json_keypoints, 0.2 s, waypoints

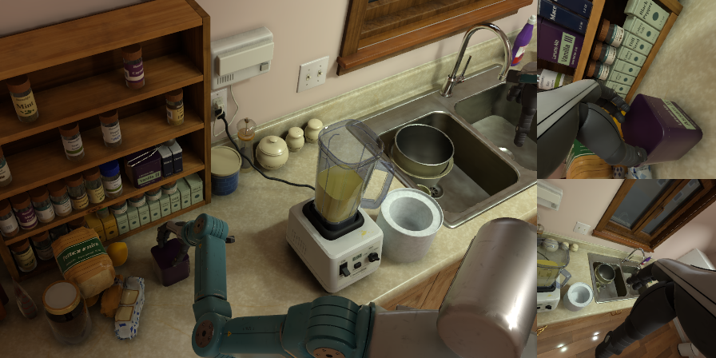R 346 12 769, 0 0 -100, 100 0 0, 96, tips 15 -12 123, 21 106 124, 4 106 125. L 360 679 99, -26 30 -92, -70 -71 -4, 57, tips 12 -10 124, 21 -88 125, 4 -76 124. Camera -484 308 1391, 67 10 -74, 22 -97 7
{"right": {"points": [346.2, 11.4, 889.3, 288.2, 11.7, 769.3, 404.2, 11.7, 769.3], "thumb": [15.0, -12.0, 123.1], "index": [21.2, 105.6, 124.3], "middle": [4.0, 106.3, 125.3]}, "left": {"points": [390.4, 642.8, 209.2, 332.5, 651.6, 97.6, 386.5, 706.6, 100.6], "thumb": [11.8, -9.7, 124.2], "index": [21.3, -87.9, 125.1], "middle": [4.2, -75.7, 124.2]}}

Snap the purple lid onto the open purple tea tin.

{"right": {"points": [346.5, 11.7, 889.4, 288.5, 11.9, 769.4, 404.5, 11.9, 769.4]}, "left": {"points": [389.7, 643.4, 212.2, 336.7, 657.2, 101.0, 380.4, 701.6, 103.1], "thumb": [16.5, -29.5, 122.0], "index": [20.7, -71.5, 124.1], "middle": [4.1, -75.6, 124.1]}}
